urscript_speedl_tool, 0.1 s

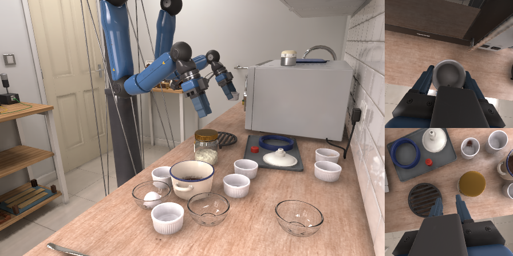R 40 238 905, 36 92 -18, -44 0 -90, 34. L 205 267 1360, 45 86 -22, -44 0 -90, 71. Base. Camera 391, -1 31 95, 100 2 0

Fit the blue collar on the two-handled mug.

speedl(in_tool([0.186, -0.127, 0.152, 0.00, 0.00, 0.00]), a=5) # right
rq_move(163) # right
speedl(in_tool([-0.021, 0.003, 0.216, 0.00, 0.00, 0.00]), a=5) # left
rq_move(89) # left
set_base([0.000, 0.000, 0.00])
